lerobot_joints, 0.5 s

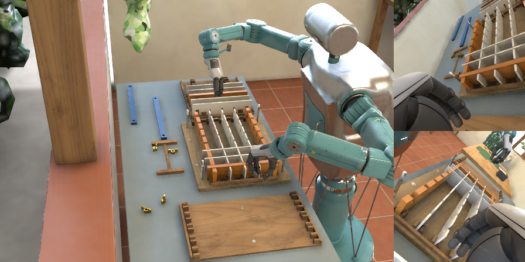R joints 99 63 -76 101 120 -76 -52, 486 -245 928, -1 1 -100, 2 100 1, 19, tips 15 30 124, 24 64 126, 6 64 125. L joints 143 84 -116 112 113 -66 -25, 469 348 968, 0 0 -100, -64 77 -1, 16, tips 15 -31 124, 23 -62 126, 6 -62 126. Torso joints 187. Base. Camera 885 1473 1933, -15 -81 -56, -99 17 2
{"right_j1.pos": 98.8, "right_j2.pos": 63.2, "right_j3.pos": -76.2, "right_j4.pos": 101.1, "right_j5.pos": 119.5, "right_j6.pos": -76.3, "right_j7.pos": -52.4, "right_grip.pos": 20, "right_thumb_x.pos": 14.8, "right_thumb_y.pos": 29.7, "right_thumb_z.pos": 124.1, "right_index_x.pos": 24.2, "right_index_y.pos": 64.2, "right_index_z.pos": 125.9, "right_middle_x.pos": 6.2, "right_middle_y.pos": 64.0, "right_middle_z.pos": 125.4, "left_j1.pos": 143.2, "left_j2.pos": 84.3, "left_j3.pos": -116.5, "left_j4.pos": 111.8, "left_j5.pos": 113.0, "left_j6.pos": -66.0, "left_j7.pos": -24.6, "left_grip.pos": 16, "left_thumb_x.pos": 15.2, "left_thumb_y.pos": -31.3, "left_thumb_z.pos": 124.1, "left_index_x.pos": 23.4, "left_index_y.pos": -61.9, "left_index_z.pos": 125.5, "left_middle_x.pos": 5.9, "left_middle_y.pos": -61.9, "left_middle_z.pos": 125.7, "t1.pos": 186.9, "forward.pos": 0.0, "left.pos": 0.0, "turn_left.pos": 0.0}

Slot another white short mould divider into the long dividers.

{"right_j1.pos": 95.4, "right_j2.pos": 72.0, "right_j3.pos": -73.0, "right_j4.pos": 88.1, "right_j5.pos": 122.7, "right_j6.pos": -88.0, "right_j7.pos": -71.7, "right_grip.pos": 20, "right_thumb_x.pos": 14.7, "right_thumb_y.pos": 29.2, "right_thumb_z.pos": 124.1, "right_index_x.pos": 24.2, "right_index_y.pos": 64.1, "right_index_z.pos": 125.9, "right_middle_x.pos": 6.7, "right_middle_y.pos": 63.6, "right_middle_z.pos": 125.4, "left_j1.pos": 143.2, "left_j2.pos": 84.3, "left_j3.pos": -116.5, "left_j4.pos": 111.8, "left_j5.pos": 112.9, "left_j6.pos": -66.0, "left_j7.pos": -24.5, "left_grip.pos": 16, "left_thumb_x.pos": 15.3, "left_thumb_y.pos": -31.3, "left_thumb_z.pos": 124.1, "left_index_x.pos": 23.4, "left_index_y.pos": -62.0, "left_index_z.pos": 125.5, "left_middle_x.pos": 5.9, "left_middle_y.pos": -61.9, "left_middle_z.pos": 125.7, "t1.pos": 187.4, "forward.pos": 0.0, "left.pos": 0.0, "turn_left.pos": 0.0}
